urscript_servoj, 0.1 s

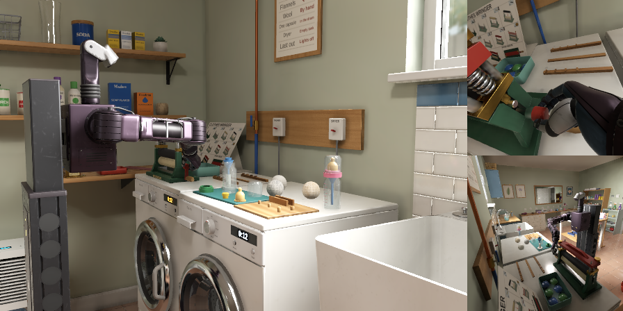R joints 86 -2 -99 74 64 -37 118, 523 268 927, -20 79 -57, 94 -1 -35, 18, tips 13 23 104, 20 54 105, 5 54 105, -9 36 47, -18 36 43. Torso joints 614. Base. Camera -275 -1521 1157, 50 86 -9, 86 -50 0
servoj([1.5017, -0.0377, -1.7268, 1.2946, 1.1175, -0.6412, 2.0640])
rq_move(198)
set_thumb([0.013, 0.023, 0.104])
set_index([0.020, 0.054, 0.105])
set_middle([0.005, 0.054, 0.105])
set_ring([-0.009, 0.036, 0.047])
set_little([-0.018, 0.036, 0.043])
set_torso([0.614])
set_base([0.000, 0.000, 0.0000])

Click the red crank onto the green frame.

servoj([1.5036, -0.0349, -1.7273, 1.2989, 1.1149, -0.6415, 2.0672])
rq_move(245)
set_thumb([0.015, 0.047, 0.095])
set_index([0.018, 0.039, 0.100])
set_middle([0.005, 0.041, 0.099])
set_base([0.000, 0.000, 0.0003])
